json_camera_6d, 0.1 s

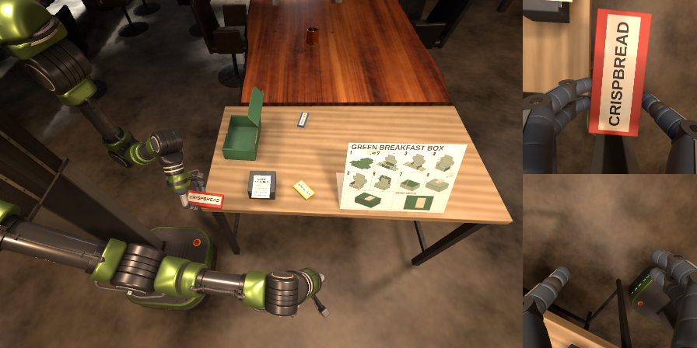R 131 362 747, 14 62 77, -79 53 -29, 91, tips 0 -54 145, 12 54 147, -12 54 146. L -229 82 910, 31 54 78, -11 84 -53, 51, tips 0 41 145, 12 -26 147, -12 -27 146. Base. Camera 1817, -7 -56 -82
{"right": {"position": [0.131, 0.362, 0.747], "rotation": [0.592, 0.572, -0.568, -0.795, 0.532, -0.292], "gripper": 0.091, "thumb": [0.000, -0.054, 0.145], "index": [0.012, 0.054, 0.147], "middle": [-0.012, 0.054, 0.146]}, "left": {"position": [-0.229, 0.082, 0.910], "rotation": [0.945, -0.075, -0.318, -0.113, 0.838, -0.533], "gripper": 0.051, "thumb": [0.000, 0.041, 0.145], "index": [0.012, -0.026, 0.147], "middle": [-0.012, -0.027, 0.146]}, "base": [0.000, 0.000, 0.000]}

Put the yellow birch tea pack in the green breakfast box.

{"right": {"position": [0.131, 0.362, 0.748], "rotation": [0.592, 0.572, -0.568, -0.795, 0.531, -0.293], "gripper": 0.092, "thumb": [0.000, -0.055, 0.145], "index": [0.012, 0.054, 0.147], "middle": [-0.012, 0.054, 0.146]}, "left": {"position": [-0.228, 0.081, 0.910], "rotation": [0.945, -0.076, -0.318, -0.113, 0.838, -0.534], "gripper": 0.036, "thumb": [0.000, 0.030, 0.144], "index": [0.012, -0.010, 0.143], "middle": [-0.012, -0.023, 0.145]}, "base": [0.002, 0.061, 0.001]}
